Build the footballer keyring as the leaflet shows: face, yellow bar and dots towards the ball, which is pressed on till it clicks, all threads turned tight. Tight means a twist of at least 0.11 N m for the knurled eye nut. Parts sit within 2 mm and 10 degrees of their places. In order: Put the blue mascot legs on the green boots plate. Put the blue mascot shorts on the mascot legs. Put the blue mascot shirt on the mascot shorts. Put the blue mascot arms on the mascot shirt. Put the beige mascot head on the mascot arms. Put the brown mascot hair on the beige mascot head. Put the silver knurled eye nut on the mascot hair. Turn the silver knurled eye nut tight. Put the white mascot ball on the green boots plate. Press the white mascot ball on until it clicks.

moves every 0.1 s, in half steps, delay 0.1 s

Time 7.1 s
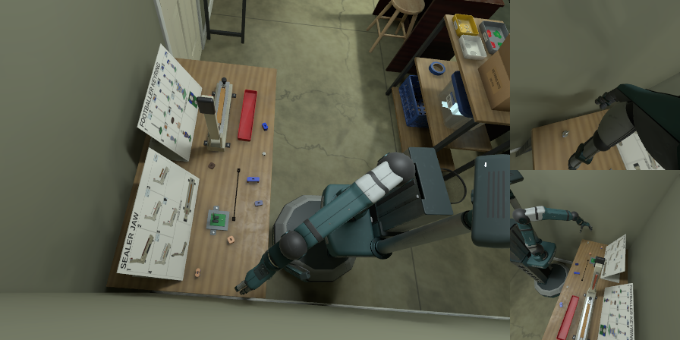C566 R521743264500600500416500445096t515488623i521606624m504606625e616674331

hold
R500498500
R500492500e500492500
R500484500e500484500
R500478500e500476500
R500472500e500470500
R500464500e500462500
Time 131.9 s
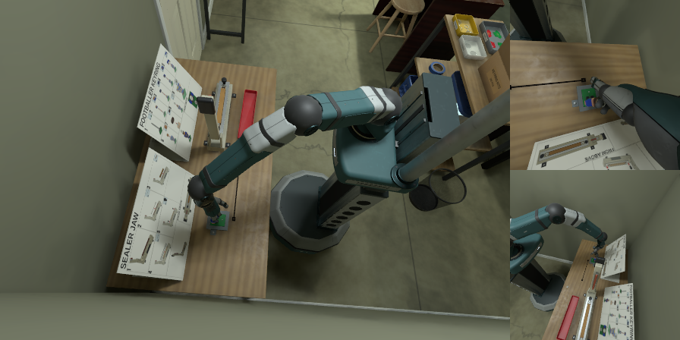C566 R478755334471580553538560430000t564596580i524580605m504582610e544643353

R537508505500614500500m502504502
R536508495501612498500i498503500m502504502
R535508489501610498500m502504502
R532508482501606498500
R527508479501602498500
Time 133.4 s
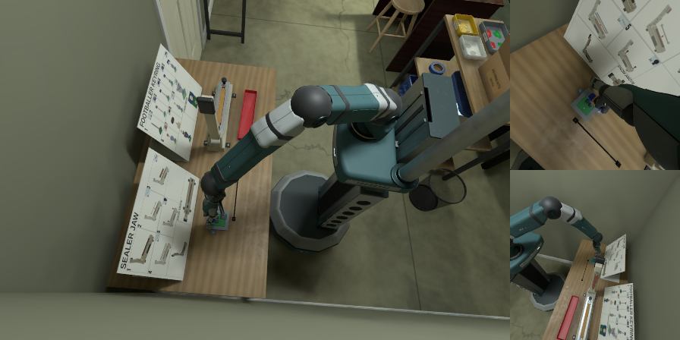C566 R495755324559581499419559500000t564596580i524580605m503586611e547636354

Ri495504500m506500502
Rm506499502
R500508500502498497500
R500508507502474497500i495504500
R499508516501450498500
R497506519501438498500i495504500m507500501
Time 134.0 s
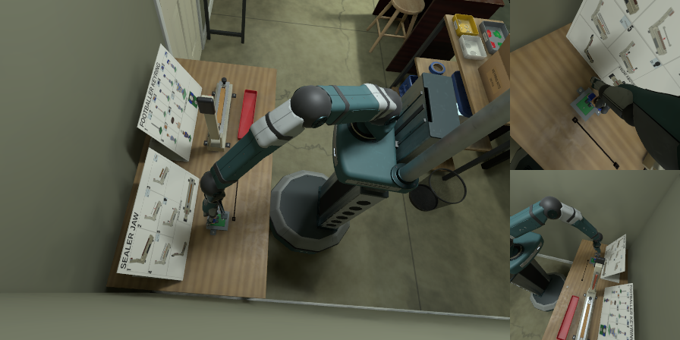C566 R495755325559581504420559494000t564596580i523580605m503584611e547636354

R496504518502440497500
R495504511502462497500
R500504504502486497500
R502502501i497501500
Rm504502500
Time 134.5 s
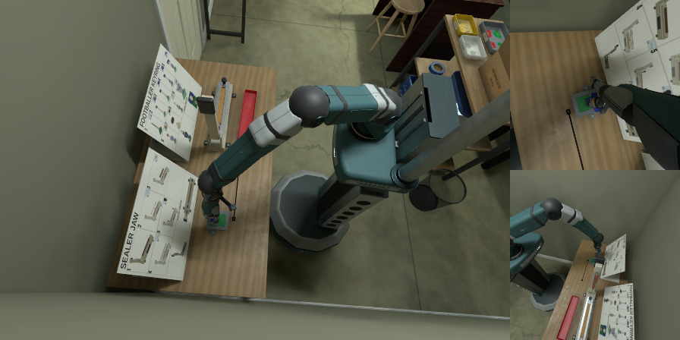C566 R494755329552581527428559463000t564596580i522583605m506583612e546636355

R500502500i497500499
Ri498499499
R500500500
Ri498499500m503502500
hold
Ri498499500
hold
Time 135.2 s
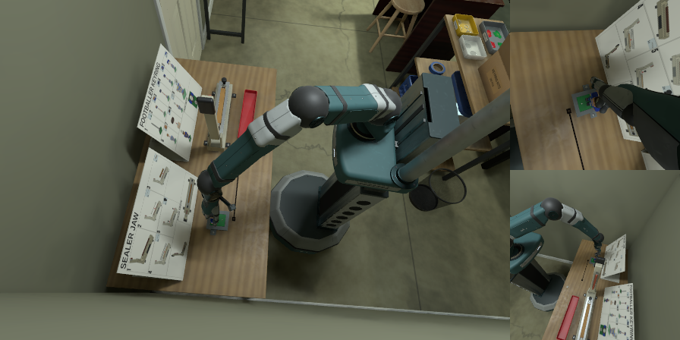C566 R494754330553580528429560463000t564596580i523582605m506584611e546637355

Ri498498500m502502500
R500502500500498500500
R498502503500484500500
R496500507500472500500i499498500m501503500
R496500507501478498500
hold
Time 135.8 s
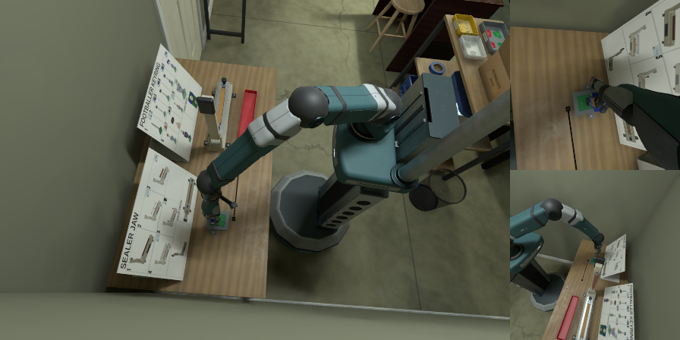C566 R493755331549580535435560454000t564596580i522581605m506584611e546637355

hold
R502502501500500500500m500503500
hold
Ri500498500
R500500500m500503500
R499500502500492500500
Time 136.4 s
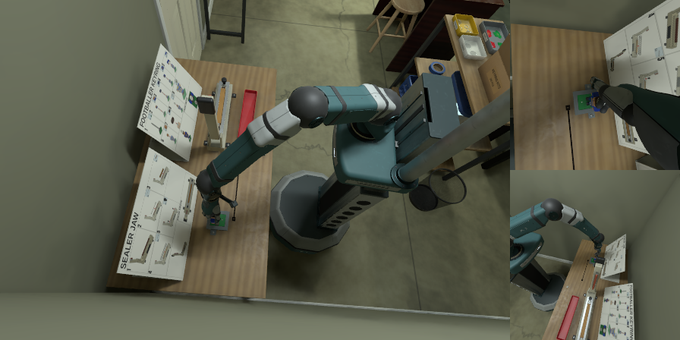C566 R493755331549580535435560453000t564596580i522580605m506584611e546637355

R498498503500486500500m499502500
R499494502
R497490501i500501500
R500482500i501501500
R500474500m500499500
